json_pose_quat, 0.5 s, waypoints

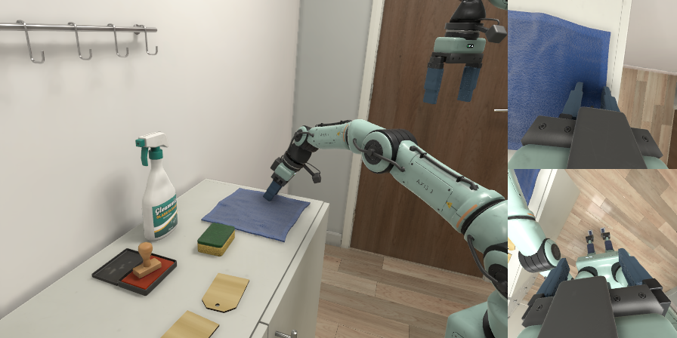R 295 27 375, 0 0 -100, 0 -100 0, 94. L 651 279 20, 35 33 -88, 68 -73 0, 36. Camera -277 728 500, 86 -36 -36, -38 -93 2
{"right": {"position": [0.295, 0.027, 0.375], "rotation": [0.000, -1.000, 0.000, -0.001], "gripper": 0.094}, "left": {"position": [0.651, 0.279, 0.020], "rotation": [0.091, -0.901, -0.355, -0.230], "gripper": 0.036}}

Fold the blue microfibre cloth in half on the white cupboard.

{"right": {"position": [0.296, 0.027, 0.375]}, "left": {"position": [0.651, 0.280, 0.019], "rotation": [0.091, -0.902, -0.355, -0.228]}}
